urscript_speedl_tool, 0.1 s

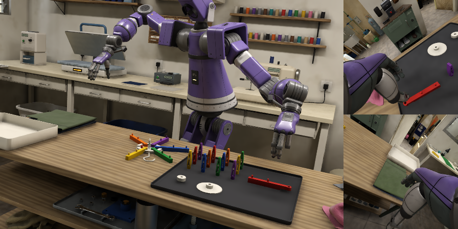R -360 267 1964, 0 100 0, -56 0 -83, 96, tips 15 -12 123, 21 106 124, 4 106 125, -13 107 122. L 388 356 1163, 0 100 0, 41 0 91, 37, tips 15 -21 125, 23 -73 126, 6 -73 125, -10 -40 66. Base. Camera 489, 2 22 98, 100 -9 0

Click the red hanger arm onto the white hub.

speedl(in_tool([0.000, 0.000, 0.000, 0.00, 0.00, 0.00]), a=5) # right
rq_move(0) # right
set_thumb([0.000, 0.000, 0.000]) # right
set_index([0.000, 0.000, 0.000]) # right
set_middle([0.000, 0.000, 0.000]) # right
set_ring([0.000, 0.000, 0.000]) # right
speedl(in_tool([0.000, 0.002, 0.169, 0.00, 0.00, 0.00]), a=5) # left
rq_move(155) # left
set_thumb([0.000, 0.000, 0.000]) # left
set_index([0.000, 0.000, 0.000]) # left
set_middle([0.000, 0.000, 0.000]) # left
set_ring([0.000, 0.000, 0.000]) # left
set_base([0.000, 0.000, 0.00])
